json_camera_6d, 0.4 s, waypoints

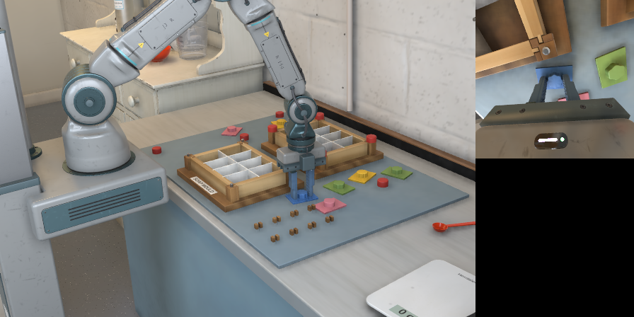R 159 84 1605, 5 92 39, 94 -18 29, 31. Base. Camera 742, -5 -92 -39
{"arm": {"position": [0.159, 0.084, 1.605], "rotation": [-0.331, -0.353, 0.875, 0.942, -0.177, 0.285], "gripper": 0.031}, "base": [0.000, 0.000, 0.000]}

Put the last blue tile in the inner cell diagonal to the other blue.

{"arm": {"position": [0.159, 0.079, 1.603], "rotation": [-0.332, -0.353, 0.875, 0.941, -0.185, 0.283], "gripper": 0.020}, "base": [0.000, 0.000, 0.000]}
